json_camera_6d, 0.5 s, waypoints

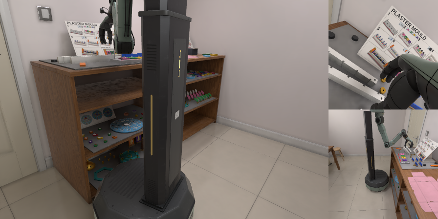R -396 -467 1301, -1 94 34, -71 -25 66, 68, tips 20 11 149, 30 97 150, 8 99 150, -13 48 80. Base. Camera 1045, 2 -94 -35
{"arm": {"position": [-0.396, -0.467, 1.301], "rotation": [-0.709, 0.233, -0.666, -0.705, -0.253, 0.662], "gripper": 0.068, "thumb": [0.020, 0.011, 0.149], "index": [0.030, 0.097, 0.150], "middle": [0.008, 0.099, 0.150], "ring": [-0.013, 0.048, 0.080]}, "base": [0.000, 0.000, 0.000]}

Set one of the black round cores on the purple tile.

{"arm": {"position": [-0.557, -0.508, 1.280], "rotation": [-0.715, 0.233, -0.660, -0.699, -0.262, 0.665], "gripper": 0.052, "thumb": [0.020, 0.021, 0.149], "index": [0.030, 0.091, 0.150], "middle": [0.008, 0.092, 0.150], "ring": [-0.013, 0.048, 0.080]}, "base": [0.000, 0.000, 0.000]}
